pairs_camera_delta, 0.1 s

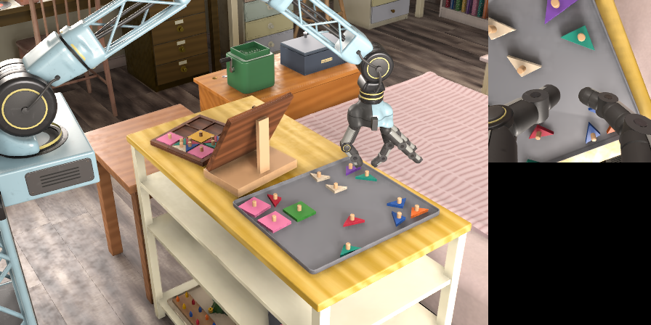R 327 -8 1719, 4 86 51, 100 -4 -1, 21, tips 0 -23 175, 30 126 156, 0 21 178, -30 126 156. Base. Camera 983, -4 -86 -51

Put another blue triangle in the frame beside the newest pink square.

position x=+23 y=+33 z=-41 rotation rx=-0.1 ry=+0.1 rz=-0.1 grip=+1 thumb thumb_x=+0 thumb_y=-1 thumb_z=+0 index index_x=+0 index_y=+2 index_z=-2 middle middle_x=+0 middle_y=+1 middle_z=+0 ring ring_x=+0 ring_y=+2 ring_z=-3 | base forward=+0 left=+0 turn_left=+0.0
